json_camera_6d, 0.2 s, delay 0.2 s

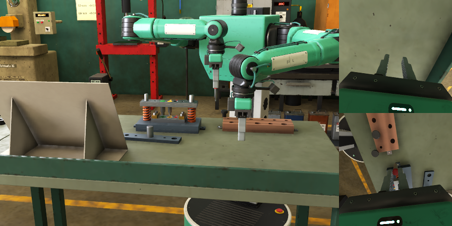R 180 -111 1472, 2 96 26, -17 26 -95, 14. L 221 66 1165, 1 96 27, -18 26 -95, 32. Base. Camera 474, -2 -96 -27
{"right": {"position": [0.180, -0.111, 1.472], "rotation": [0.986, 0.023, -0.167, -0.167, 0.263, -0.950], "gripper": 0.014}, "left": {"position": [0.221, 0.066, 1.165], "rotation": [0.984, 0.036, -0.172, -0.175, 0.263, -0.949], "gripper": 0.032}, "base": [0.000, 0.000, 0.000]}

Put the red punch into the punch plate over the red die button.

{"right": {"position": [0.091, -0.146, 1.478], "rotation": [0.986, 0.026, -0.166, -0.167, 0.264, -0.950], "gripper": 0.000}, "left": {"position": [0.221, 0.066, 1.165], "rotation": [0.984, 0.037, -0.172, -0.175, 0.264, -0.949], "gripper": 0.032}, "base": [0.000, 0.000, 0.000]}
